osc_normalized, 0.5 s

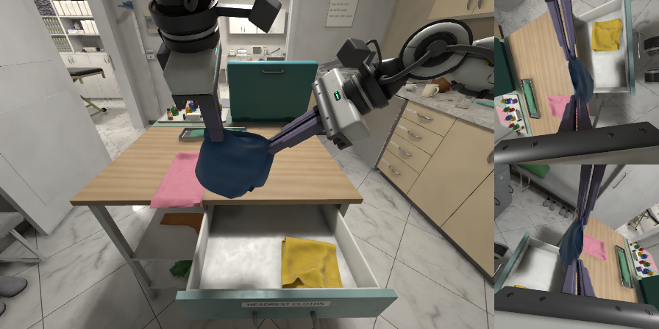R 509 -57 1071, 31 68 -67, 91 1 42, 4. L 490 58 1110, 42 -3 -90, -91 0 -42, 4. Base. Head 0 34. Camera 159 0 1259, 83 0 -56, 0 -100 0

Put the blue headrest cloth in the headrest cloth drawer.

[-0.032, 0.017, 0.052, 0.141, -0.023, 0.059, 0.99, -0.060, -0.007, 0.107, 0.127, -0.021, 0.071, 0.99, 0.000, 0.000, 0.000, 0.000, 0.000]
